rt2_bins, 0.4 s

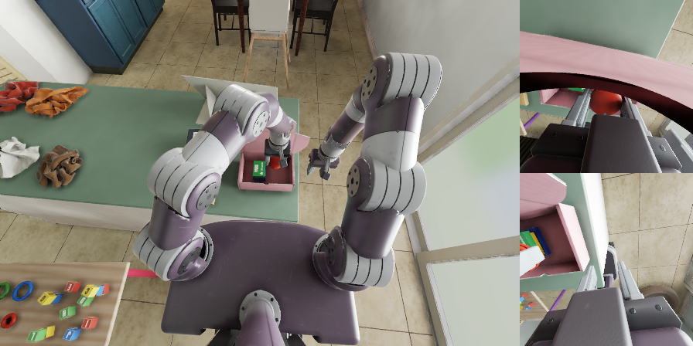R 397 -197 140, 1 7 -100, 0 -100 -7, 40. L 444 -39 124, 0 2 -100, 1 -100 -2, 54. Base. Head 3 62. Camera 7 2 842, 47 2 -88, 5 -100 0

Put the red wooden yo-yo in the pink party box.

0 128 128 128 128 128 128 146 133 115 71 128 128 128 112 128 128 128 128 128
